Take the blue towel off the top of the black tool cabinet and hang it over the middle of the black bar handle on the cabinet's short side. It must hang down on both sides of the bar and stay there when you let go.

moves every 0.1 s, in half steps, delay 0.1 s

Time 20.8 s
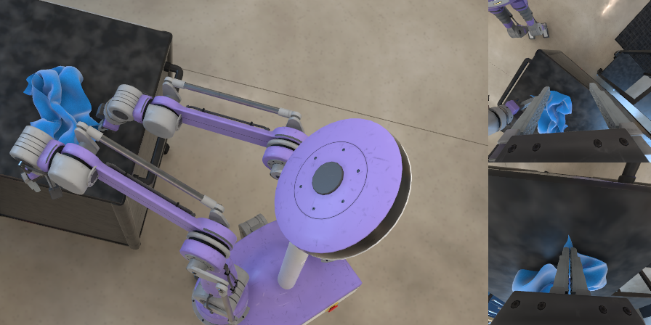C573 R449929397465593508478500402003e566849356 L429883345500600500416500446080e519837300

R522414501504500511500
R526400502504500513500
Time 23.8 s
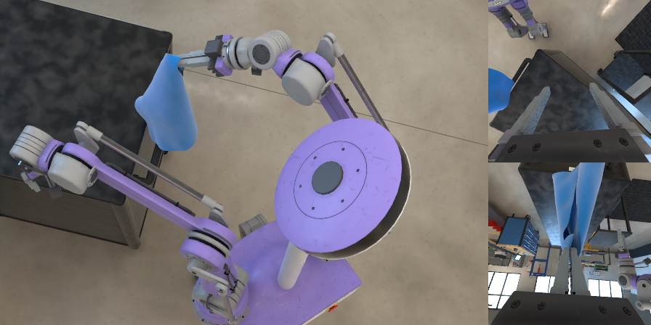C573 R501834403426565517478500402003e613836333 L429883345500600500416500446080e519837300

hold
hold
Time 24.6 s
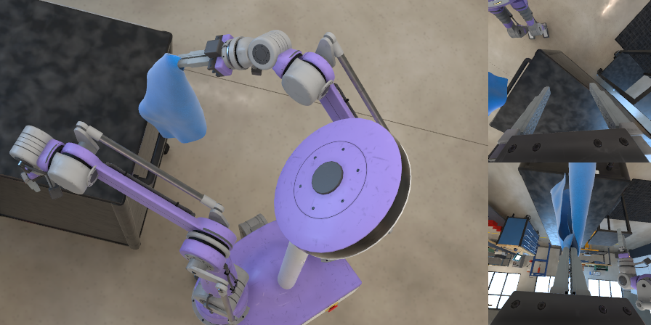C573 R501834403426565517478500402003e613836333 L429883345500600500416500446080e519837300

hold
hold
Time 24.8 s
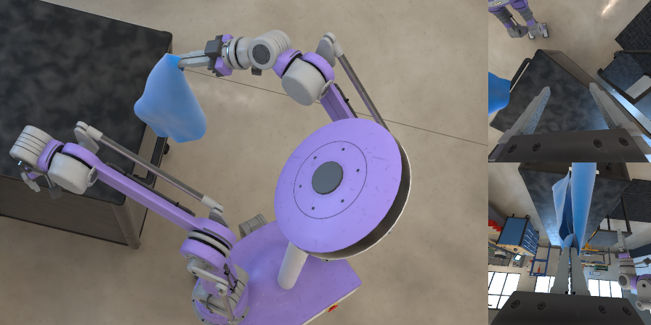C573 R501834403426565517478500402003e613836333 L429883345500600500416500446080e519837300

hold
hold
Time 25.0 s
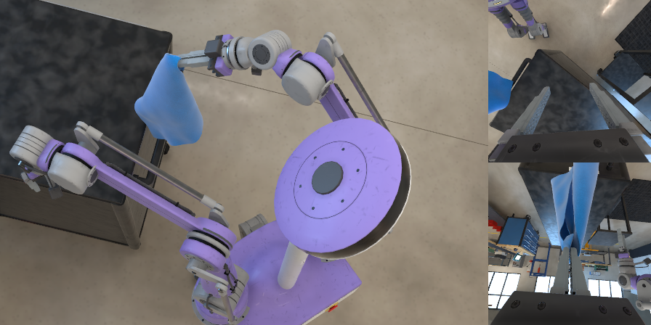C573 R501834403426565517478500402003e613836333 L429883345500600500416500446080e519837300

hold
hold
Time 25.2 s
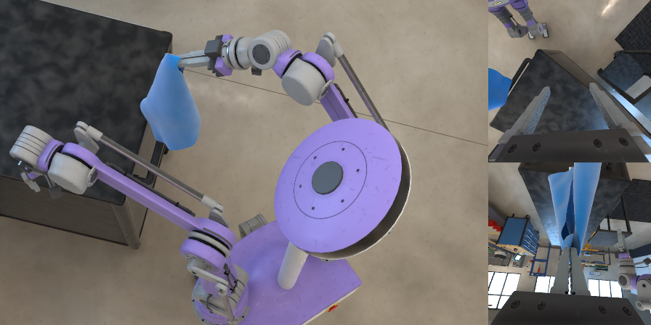C573 R501834403426565517478500402003e613836333 L429883345500600500416500446080e519837300

hold
hold
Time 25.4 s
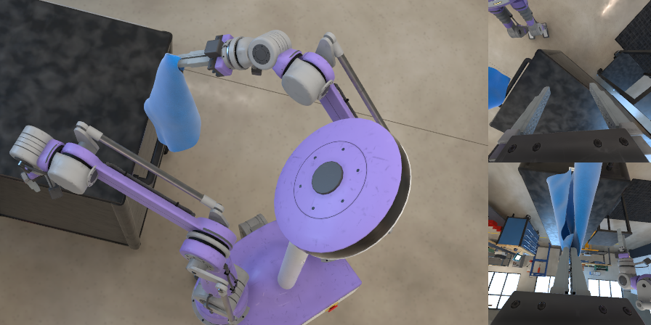C573 R501834403426565517478500402003e613836333 L429883345500600500416500446080e519837300

hold
hold
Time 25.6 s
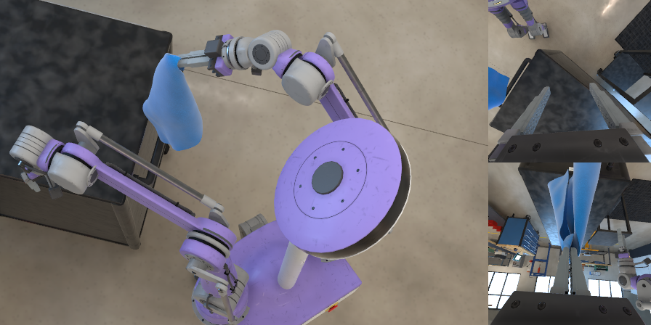C573 R501834403426565517478500402003e613836333 L429883345500600500416500446080e519837300

hold
hold
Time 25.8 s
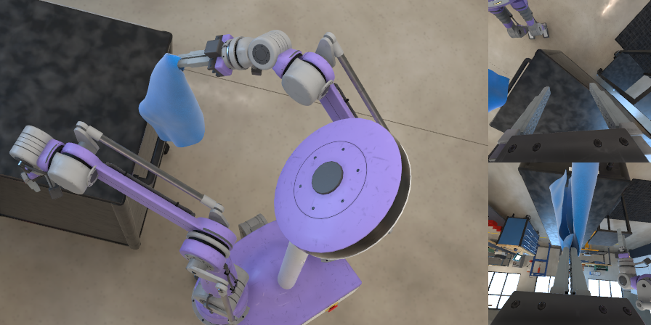C573 R501834403426565517478500402003e613836333 L429883345500600500416500446080e519837300

hold
hold
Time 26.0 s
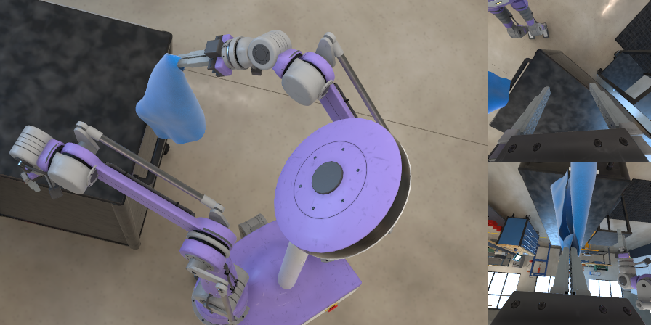C573 R501834403426565517478500402003e613836333 L429883345500600500416500446080e519837300

hold
hold
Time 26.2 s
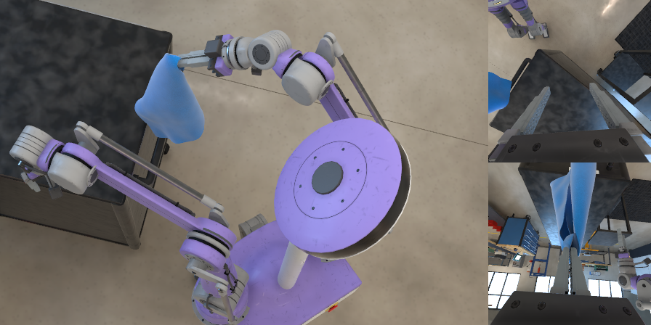C573 R501834403426565517478500402003e613836333 L429883345500600500416500446080e519837300

hold
hold
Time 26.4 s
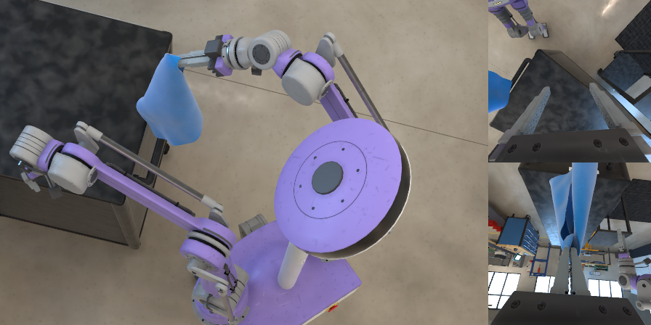C573 R501834403426565517478500402003e613836333 L429883345500600500416500446080e519837300

hold
hold
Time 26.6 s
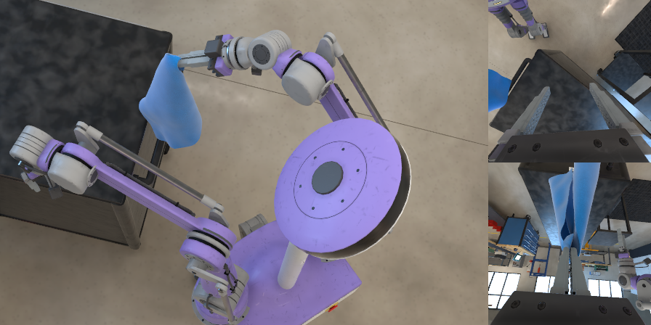C573 R501834403426565517478500402003e613836333 L429883345500600500416500446080e519837300

hold
hold
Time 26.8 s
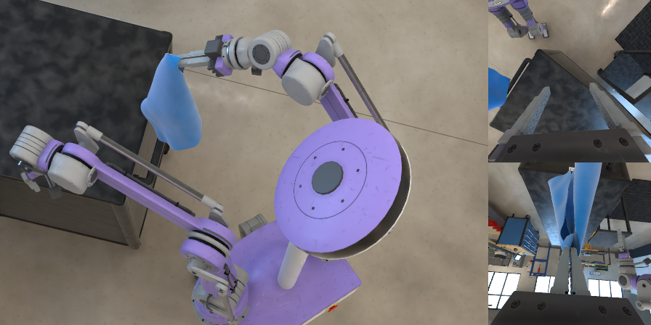C573 R501834403426565517478500402003e613836333 L429883345500600500416500446080e519837300

hold
hold
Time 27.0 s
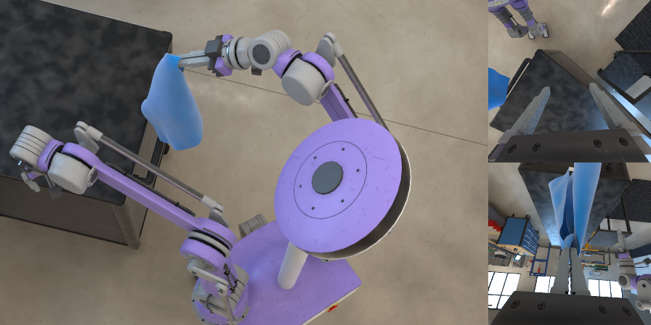C573 R501834403426565517478500402003e613836333 L429883345500600500416500446080e519837300

hold
hold
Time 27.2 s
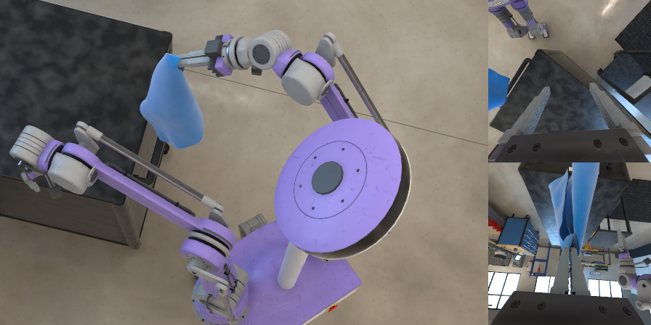C573 R501834403426565517478500402003e613836333 L429883345500600500416500446080e519837300

hold
hold
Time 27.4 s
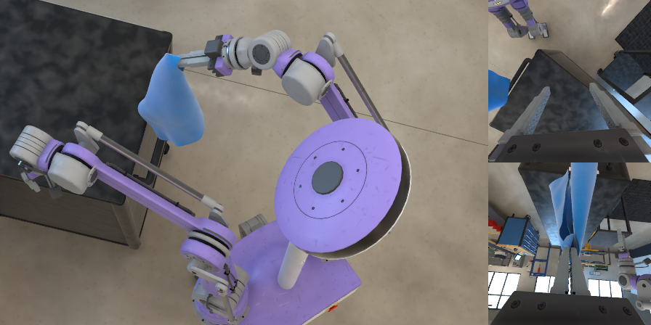C573 R501834403426565517478500402003e613836333 L429883345500600500416500446080e519837300

hold
hold
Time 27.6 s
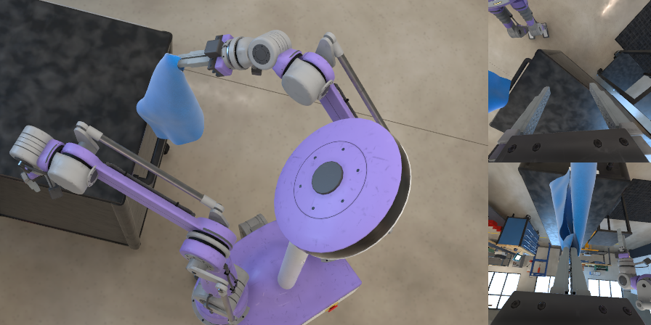C573 R501834403426565517478500402003e613836333 L429883345500600500416500446080e519837300

hold
hold
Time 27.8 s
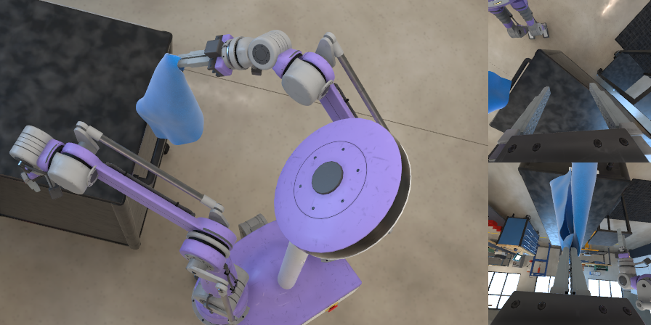C573 R501834403426565517478500402003e613836333 L429883345500600500416500446080e519837300

hold
hold
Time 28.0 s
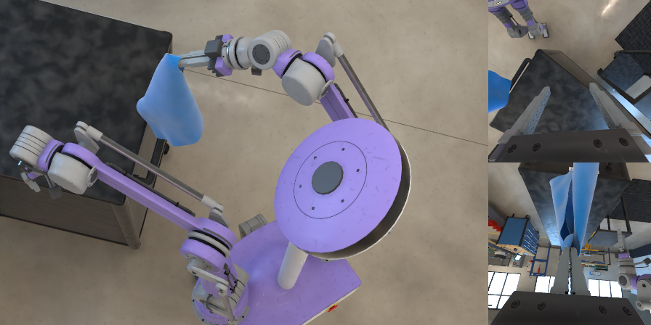C573 R501834403426565517478500402003e613836333 L429883345500600500416500446080e519837300

hold
hold
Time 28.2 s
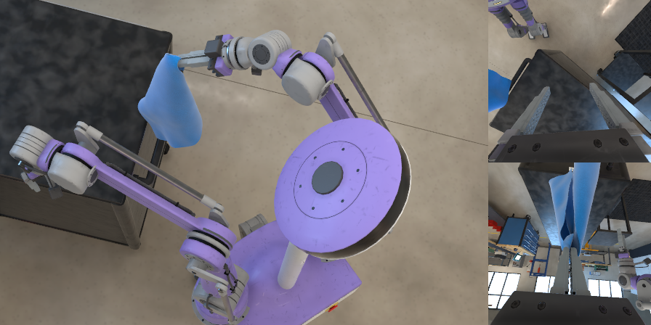C573 R501834403426565517478500402003e613836333 L429883345500600500416500446080e519837300

hold
hold
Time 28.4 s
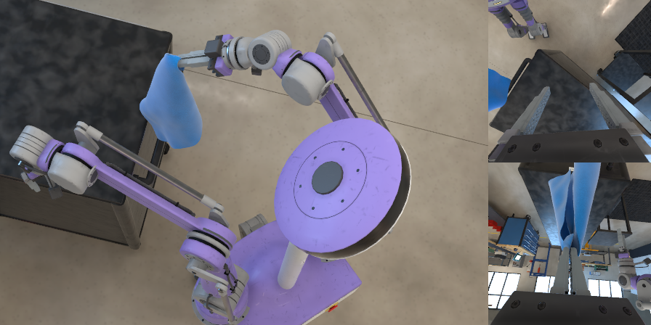C573 R501834403426565517478500402003e613836333 L429883345500600500416500446080e519837300

hold
hold
